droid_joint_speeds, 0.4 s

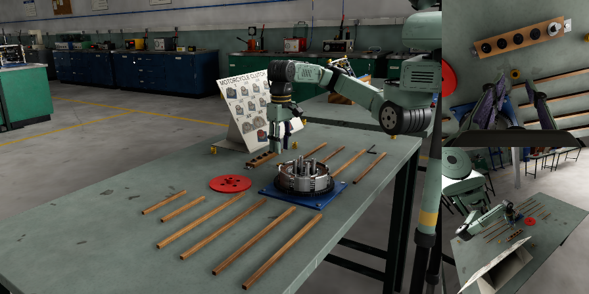R joints 36 100 -71 124 109 -99 106, 555 173 72, 0 0 -100, -25 -97 0, 40. Torso joints 606. Base. Camera -47 1216 468, 60 -73 -31, -78 -63 -4

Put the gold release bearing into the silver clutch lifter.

[0.02, -0.08, -0.18, 0.08, -0.16, 0.12, 0.03, 0.67, 0.003, 0.000, 0.000, 0.000]
